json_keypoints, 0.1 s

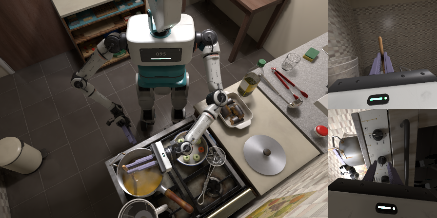R 436 -185 795, 87 49 0, -15 26 -96, 40. L 678 -136 1129, 38 -91 16, -92 -38 0, 11. Base. Camera 864 13 1978, -48 0 -88, 1 100 -1
{"right": {"points": [331.9, -244.1, 794.5, 440.7, -192.6, 823.1, 432.0, -177.3, 765.9]}, "left": {"points": [633.1, -27.0, 1110.3, 664.1, -142.4, 1129.5, 692.8, -130.5, 1129.4]}, "base": [0.0, 0.0, 0.000]}

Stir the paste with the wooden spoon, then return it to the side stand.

{"right": {"points": [331.6, -244.0, 794.5, 440.4, -192.4, 823.1, 431.6, -177.1, 765.9]}, "left": {"points": [654.5, -8.2, 1110.9, 696.3, -119.5, 1130.1, 714.8, -110.7, 1130.1]}}
